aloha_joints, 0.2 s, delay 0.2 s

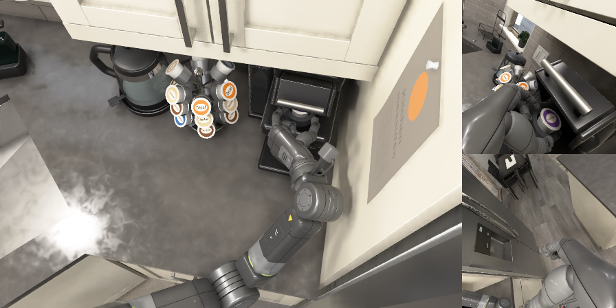R joints 141 42 -63 98 116 -99 130, 288 -82 573, 10 83 -54, 81 -39 -44, 96, tips 15 -12 123, 21 106 124, 4 106 125, -13 107 122, -28 104 102. L joints 54 26 31 83 -76 -89 112, 338 745 287, 21 89 -41, 97 -23 -1, 34, tips 15 -13 124, 15 -81 125, 6 -44 74, -10 -40 65, -22 -39 59. Torso joints 333. Camera 318 301 1161, -11 35 -93, 98 19 -5
[0.946, 0.458, 0.542, 1.441, -1.325, -1.547, 1.948, 0.35, 0.015, -0.013, 0.124, 0.015, -0.081, 0.125, 0.006, -0.044, 0.074, -0.010, -0.040, 0.065, -0.022, -0.039, 0.059, 2.455, 0.729, -1.100, 1.710, 2.026, -1.721, 2.276, 1.00, 0.015, -0.012, 0.123, 0.021, 0.106, 0.124, 0.004, 0.106, 0.125, -0.013, 0.107, 0.122, -0.028, 0.104, 0.102, 0.333]

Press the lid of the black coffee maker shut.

[0.924, 0.361, 0.446, 1.660, -1.406, -1.682, 1.817, 0.36, 0.015, -0.013, 0.124, 0.015, -0.081, 0.125, 0.006, -0.044, 0.074, -0.010, -0.040, 0.066, -0.021, -0.039, 0.059, 2.455, 0.729, -1.100, 1.709, 2.026, -1.721, 2.276, 1.00, 0.015, -0.012, 0.123, 0.021, 0.106, 0.124, 0.004, 0.106, 0.125, -0.013, 0.107, 0.122, -0.028, 0.104, 0.102, 0.333]
